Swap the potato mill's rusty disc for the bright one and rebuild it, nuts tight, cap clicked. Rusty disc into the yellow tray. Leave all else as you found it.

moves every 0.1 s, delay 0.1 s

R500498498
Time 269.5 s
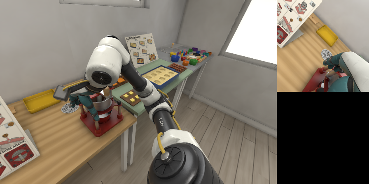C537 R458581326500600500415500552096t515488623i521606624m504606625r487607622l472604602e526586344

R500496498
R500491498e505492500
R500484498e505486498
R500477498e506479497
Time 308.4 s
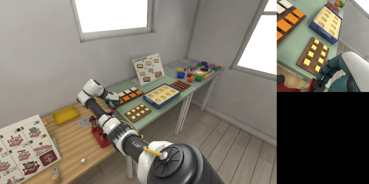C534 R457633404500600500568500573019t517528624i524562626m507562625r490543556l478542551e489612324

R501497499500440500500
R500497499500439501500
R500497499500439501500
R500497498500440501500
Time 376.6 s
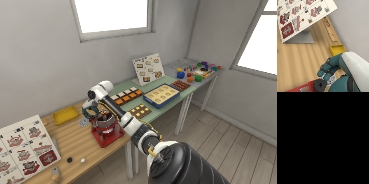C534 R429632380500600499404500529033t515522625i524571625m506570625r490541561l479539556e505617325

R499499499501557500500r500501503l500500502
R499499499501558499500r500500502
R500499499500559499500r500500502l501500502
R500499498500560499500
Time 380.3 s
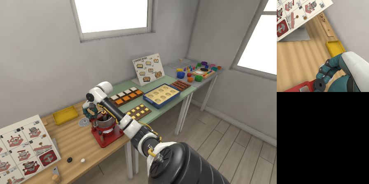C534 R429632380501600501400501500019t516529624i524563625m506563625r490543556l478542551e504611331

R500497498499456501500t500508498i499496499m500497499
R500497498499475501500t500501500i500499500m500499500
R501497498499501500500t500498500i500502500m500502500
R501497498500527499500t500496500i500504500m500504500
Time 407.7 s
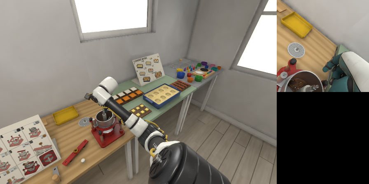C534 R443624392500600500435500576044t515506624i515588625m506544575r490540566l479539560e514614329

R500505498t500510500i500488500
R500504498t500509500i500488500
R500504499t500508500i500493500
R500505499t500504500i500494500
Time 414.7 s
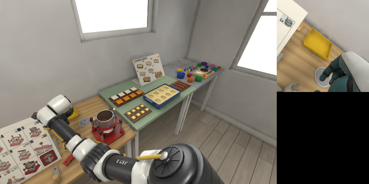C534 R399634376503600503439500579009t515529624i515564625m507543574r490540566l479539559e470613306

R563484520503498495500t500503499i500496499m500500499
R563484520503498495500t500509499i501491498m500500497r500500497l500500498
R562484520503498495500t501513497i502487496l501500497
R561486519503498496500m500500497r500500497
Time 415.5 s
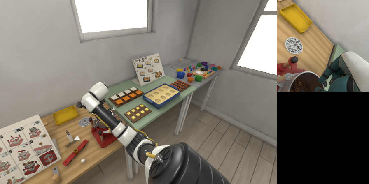C534 R442630392513599511435500576007t515531624i515562625m506543573r490540565l479539559e506620322

R500515499501500500500m500500501r500500501
hold
R500499499
hold
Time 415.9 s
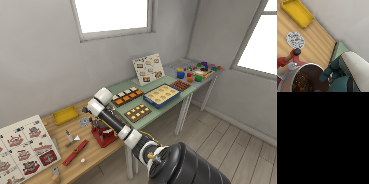C534 R443636392513599511434500576009t515529624i515564626m506544574r490540566l478539559e507622320

hold
R500507499
R500517498
R500525498
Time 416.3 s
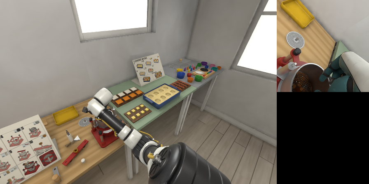C534 R443638392513599511434500576009t515530624i515564626m506544574r490540566l478539559e508622319

R501526498500500500500
R501527498
R500527498
R500524499
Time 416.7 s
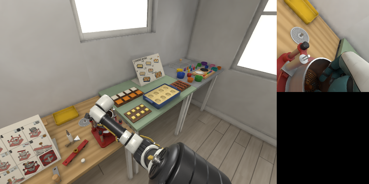C534 R443649392513599511434500576009t515530624i515564626m506544574r490540566l478539559e509625316

R500520499t500506500i500494500
R500511498
R500503498500501500500t500505500i501494500
Rt500505500i501494500
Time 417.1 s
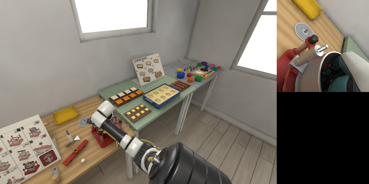C534 R443656392513599511434500576002t515534625i516559626m506544574r490540566l478539559e509626314

Rt501503499i501495499
Rt501507497i501491496m500500498r500500498l501500498
Rt501511496i502488495m500500497r500500497
Rt501512496m500500497r500500497l501501497
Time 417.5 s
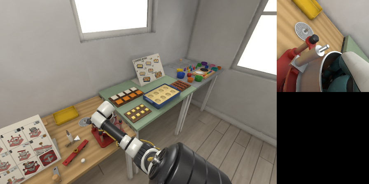C534 R443656392513599511435500576001t515535625i516558626m506544574r490540565l478539559e509626314

Rt501512496i502489496m500500497r500500497
Rm500500497r500500497l501501498
Rt501512496i502488496m500500497r500500497l500500498
Rm500500497r500500497l500500498
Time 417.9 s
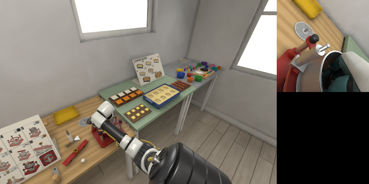C534 R443657392513599511435500576000t515535624i516557625m506544569r490540561l479540555e509626314

R500492499t501513496m500500497l500500498
R500483499m500500497r500501497l500501498
R500474499m500500497l500501498
R500468499
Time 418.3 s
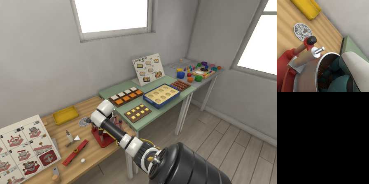C534 R443653392513599511435500576000t515536624i516557626m506544566r490541558l478540553e509626315

R500467498t502512496m500501498r500501499l500501499
R500466499
R500466499
R500467499m500500499r500501499
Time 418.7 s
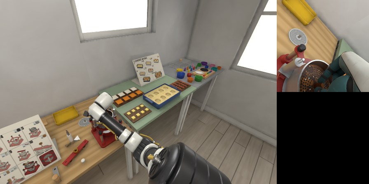C534 R443639392513599511435500576000t515536624i517557626m506545563r490542557l478542551e508622319

R502466501
R506464506500501500500
R515468518500504500500
R529482534500507500500
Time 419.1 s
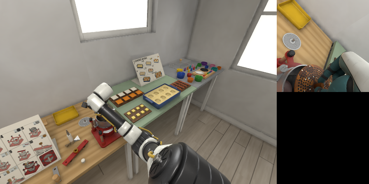C534 R446627395513599510437500577000t515536624i517557626m506545563r490542556l478542551e507617326

R539493547500510500500
R544496553500511500500
R540502549500510500500
R536513544501509500500
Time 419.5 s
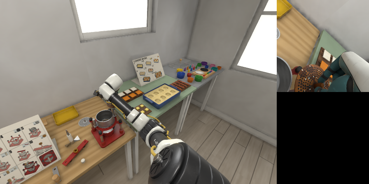C534 R461626415515599508448501585000t515536624i517557626m506545563r490542556l478542551e516608334

R526523531501507500500
R514525516
R505519504
hold
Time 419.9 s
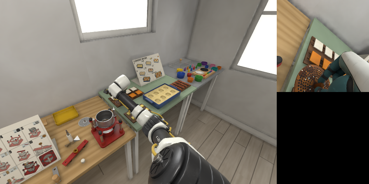C534 R469635424515599507453501588000t515536624i517557626m506545563r490542556l478542551e518607335

hold
R500498498
hold
hold
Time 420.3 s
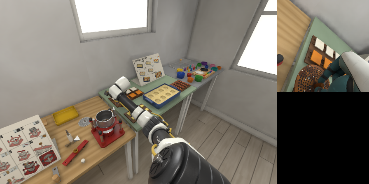C534 R469636424515599507453500588000t515536624i517557626m506545563r490542556l478542551e518607335

hold
B502499503
B508496510
B516493522
B525489534
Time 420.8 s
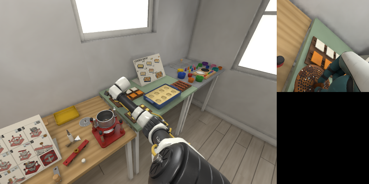C534 R468635424515599508453500588000t515536624i517557626m506545563r490542556l478542551e515607338

B534486544
B541484552
B545482559
Rt503512496r499501500 B548481563
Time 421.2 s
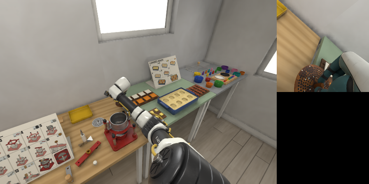C534 R468636424515599507453500588000t515536624i517557626m506545563r490542556l478542551e516607336

B549481565
B549482564
B547482561
B542483555
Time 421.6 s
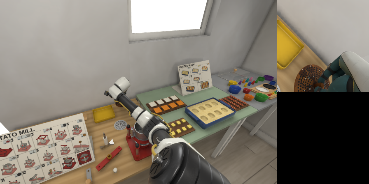C534 R468636423515599507453500588000t516536624i517557626m506545563r490543556l478542551e518607334

B536485548
B529488539
B520492527
B511495515
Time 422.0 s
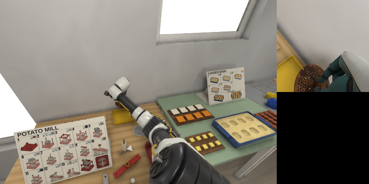C534 R469636423515599507453501588000t516536624i517557626m506545563r490543556l478542551e519607334

hold
hold
hold
hold
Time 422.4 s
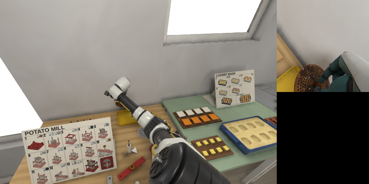C534 R469636423515599508453500588000t516536624i517557626m506545563r490543556l478542551e519607335

hold
hold
hold
hold
